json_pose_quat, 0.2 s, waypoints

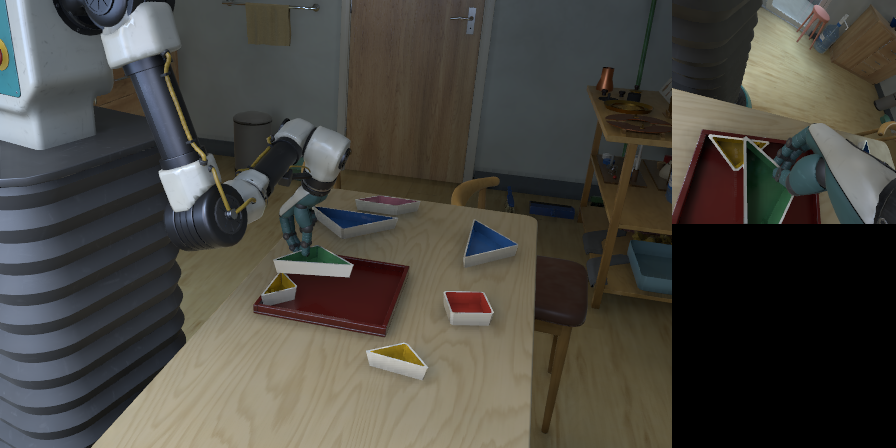R 322 -279 837, -6 -27 -96, 21 94 -27, 0, tips 17 40 124, 24 54 125, 7 52 125, -10 43 56, -22 42 51. Base. Camera -662 -898 1413, 80 44 -41, 50 -87 3
{"arm": {"position": [0.322, -0.279, 0.837], "rotation": [0.016, -0.108, -0.984, 0.137], "gripper": 0.000, "thumb": [0.017, 0.040, 0.124], "index": [0.024, 0.054, 0.125], "middle": [0.007, 0.052, 0.125], "ring": [-0.010, 0.043, 0.056], "little": [-0.022, 0.042, 0.051]}, "base": [0.000, 0.000, 0.000]}

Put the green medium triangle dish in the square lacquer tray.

{"arm": {"position": [0.323, -0.280, 0.837], "rotation": [0.016, -0.108, -0.984, 0.138], "thumb": [0.015, 0.063, 0.114], "index": [0.022, 0.045, 0.122], "middle": [0.005, 0.039, 0.118], "ring": [-0.011, 0.044, 0.055], "little": [-0.021, 0.042, 0.051]}, "base": [-0.001, -0.013, 0.101]}
